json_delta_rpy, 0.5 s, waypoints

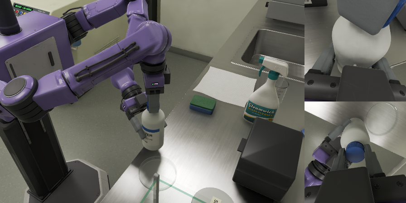R 560 48 208, 0 0 -100, 60 -80 0, 36. L 561 49 98, 79 -36 -50, -41 -91 0, 71. Camera 851 -455 708, -38 66 -65, 86 50 0

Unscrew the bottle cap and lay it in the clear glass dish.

{"right": {"position": {"x": -0.3, "y": 0.5, "z": 0.4}, "rotation": {"roll": 0.1, "pitch": 0.0, "yaw": 45.8}, "grip": 0.28}, "left": {"position": {"x": -0.3, "y": -0.2, "z": 0.8}, "rotation": {"roll": 0.2, "pitch": 0.0, "yaw": 0.0}, "grip": 0.65}}
